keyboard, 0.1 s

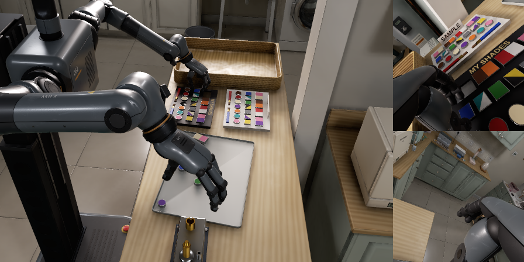R 6 582 540, 0 100 0, 91 0 -41, 96, tips 17 -13 122, 29 106 123, 6 107 125, -18 107 121. L 27 990 1532, -2 100 1, -98 -2 17, 33, tips 17 -22 124, 26 -71 125, 6 -72 125, -13 -41 61. Base. Camera 1033, 1 63 77, 100 -2 0

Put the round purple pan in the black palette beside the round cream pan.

L> x1 ring 0 -1 1
